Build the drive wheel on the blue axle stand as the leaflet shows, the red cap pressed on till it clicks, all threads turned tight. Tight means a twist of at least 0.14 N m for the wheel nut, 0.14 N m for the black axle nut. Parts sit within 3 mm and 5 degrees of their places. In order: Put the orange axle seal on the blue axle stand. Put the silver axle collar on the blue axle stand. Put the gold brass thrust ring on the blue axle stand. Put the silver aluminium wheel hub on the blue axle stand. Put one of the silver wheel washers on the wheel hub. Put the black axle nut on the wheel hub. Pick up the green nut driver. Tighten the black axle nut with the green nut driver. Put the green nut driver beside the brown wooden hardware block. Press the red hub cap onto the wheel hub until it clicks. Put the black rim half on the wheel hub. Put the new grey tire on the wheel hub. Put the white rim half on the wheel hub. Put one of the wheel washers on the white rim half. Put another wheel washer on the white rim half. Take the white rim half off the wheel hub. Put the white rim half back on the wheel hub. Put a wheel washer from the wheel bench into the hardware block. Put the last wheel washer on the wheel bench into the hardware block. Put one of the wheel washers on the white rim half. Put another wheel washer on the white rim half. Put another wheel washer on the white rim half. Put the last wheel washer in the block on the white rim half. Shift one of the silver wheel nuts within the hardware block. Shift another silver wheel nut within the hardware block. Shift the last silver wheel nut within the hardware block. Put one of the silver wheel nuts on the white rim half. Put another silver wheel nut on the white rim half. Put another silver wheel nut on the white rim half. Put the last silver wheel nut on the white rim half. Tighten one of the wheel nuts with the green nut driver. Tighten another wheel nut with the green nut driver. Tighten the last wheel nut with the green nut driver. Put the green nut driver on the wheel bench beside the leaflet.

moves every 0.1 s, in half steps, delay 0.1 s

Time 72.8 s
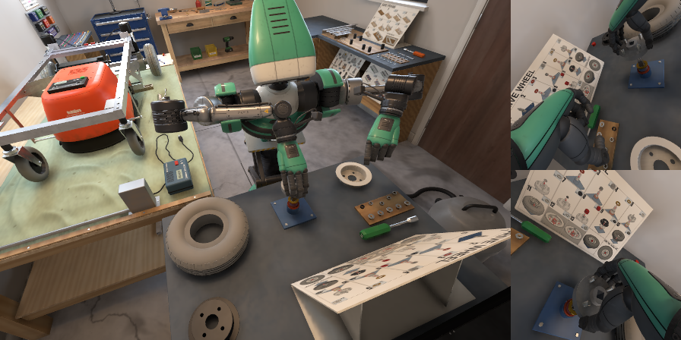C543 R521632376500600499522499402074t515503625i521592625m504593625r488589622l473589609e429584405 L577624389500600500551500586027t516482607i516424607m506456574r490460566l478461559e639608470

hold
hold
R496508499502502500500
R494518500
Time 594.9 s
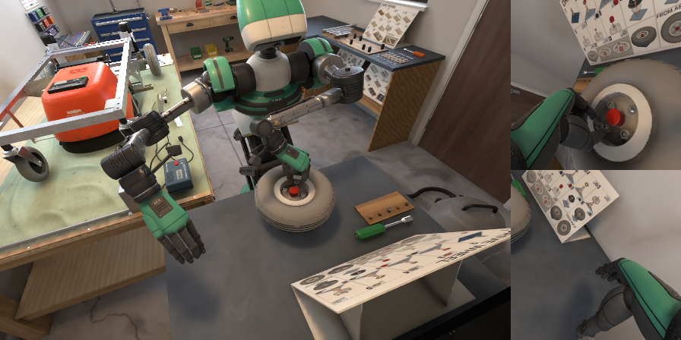C543 R449621325500600500574500433095t515492624i521602626m504602625r488603622l473600604e404600415 L523640384510599511409505540002t515467624i516442626m507457569r490459561l478460555e566584434

hold
hold
L503502499
L503502497
L503504497
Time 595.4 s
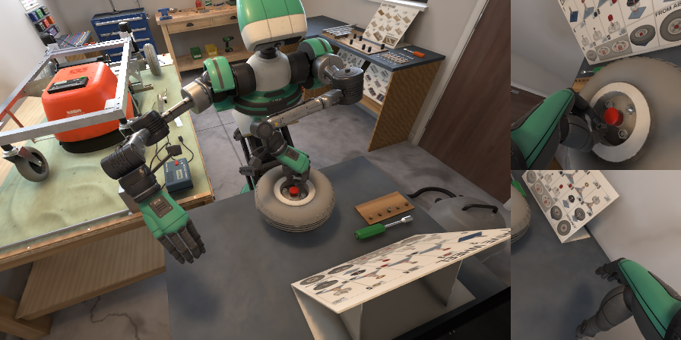C543 R449621325500600500574500433095t515492624i521602626m504602625r488603622l473600604e404600415 L523641384510599511409504541002t515467624i516442626m507457569r490459561l478460555e566585434

hold
L500504500t501496499i500504499
hold
L499504502
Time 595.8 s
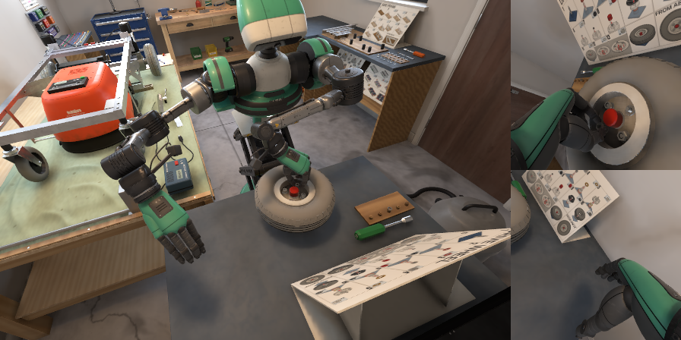C543 R449621325500600500574500433095t515492624i521602626m504602625r488603622l473600604e404600415 L524642383510599511409504541002t515467624i516442626m507457569r490459561l478460555e566585434

L499504502
L500504500
L500502500
L502502501
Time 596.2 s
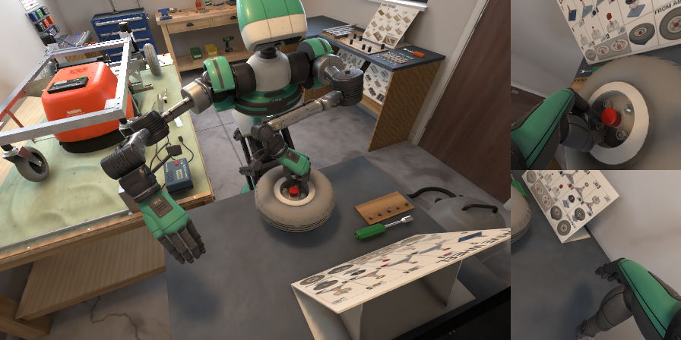C543 R449621325500600500574500433095t515492624i521602626m504602625r488603622l473600604e404600415 L524643383510599511409504541002t516467624i516442626m507457568r490459561l478460555e566586434

L502504501
hold
hold
hold
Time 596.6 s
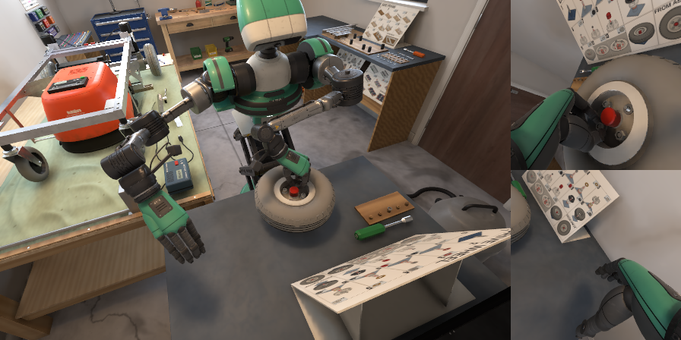C543 R449621325500600500574500433095t515492624i521602626m504602625r488603622l473600604e404600415 L524643383510599511409505541003t516468624i516443626m507457568r490459561l478460555e566586434

L500500500t500498499i500502499
Lt500499500i500501500
Lt500501500i500499500
Lt500502500i500498500
Lt500502500i500497500
Lt500503500i499497500
Lt500502500i499495500m500500502r500500501l500500501
Lt500499500i499497500r500500502l500500502
Lt500499500i500498500m500501503
